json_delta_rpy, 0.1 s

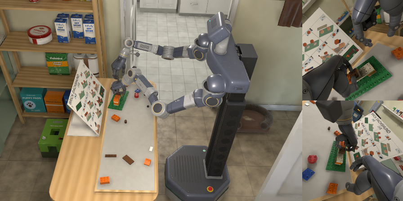R 616 -239 968, 0 1 -100, 58 82 0, 42, tips 15 18 124, 24 75 126, 7 75 126, -10 40 66, -21 39 59. L 616 -100 926, 0 0 -100, -97 23 0, 8, tips 18 -31 106, 18 -62 108, 6 -45 62, -10 -43 56, -22 -42 51. Base. Camera 439 1408 2253, -2 -74 -67, -100 -1 4

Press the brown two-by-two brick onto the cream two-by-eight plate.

{"left": {"position": {"x": -0.1, "y": 0.0, "z": -1.9}, "grip": 0.00}}
